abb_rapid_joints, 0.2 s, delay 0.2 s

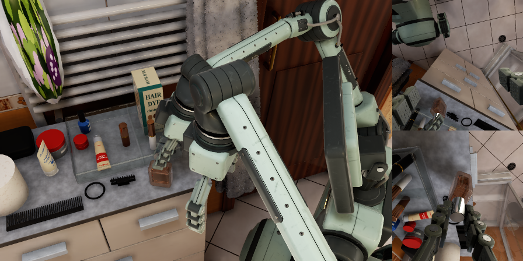R joints 147 1 -107 78 -46 76 -136, 486 151 122, 32 16 -93, -44 90 0, 19. L joints 6 142 39 93 -28 115 -145, 316 258 232, 0 0 -100, 0 100 0, 116. Torso joints 233. Camera 200 574 768, 29 -61 -74, -90 -43 1
T_ROB_R: MoveAbsJ [146.9,0.7,-107.1,77.8,-46.0,76.4,-135.6], vmax, fine, tool0;
T_ROB_R: g_MoveTo 19.5;
T_ROB_L: MoveAbsJ [5.9,141.6,38.6,92.9,-27.6,115.2,-144.8], vmax, fine, tool0;
T_ROB_L: g_MoveTo 116.0;
Set_torso [232.7];

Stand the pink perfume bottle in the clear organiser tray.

T_ROB_R: MoveAbsJ [147.2,0.2,-106.1,74.3,-45.6,79.3,-137.1], vmax, fine, tool0;
T_ROB_R: g_MoveTo 0.1;
T_ROB_L: MoveAbsJ [5.9,141.6,38.6,92.9,-27.6,115.1,-144.8], vmax, fine, tool0;
